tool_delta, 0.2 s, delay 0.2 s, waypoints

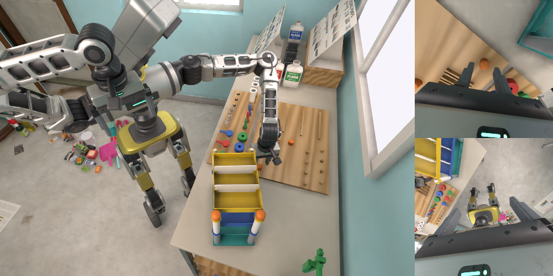R -216 430 403, 0 100 0, -85 0 -52, 110. L 200 866 538, 0 100 0, -99 0 -13, 44. Base. Camera 929, -3 78 62, 100 4 0

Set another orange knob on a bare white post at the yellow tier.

R500500500 L498501522 B499500500
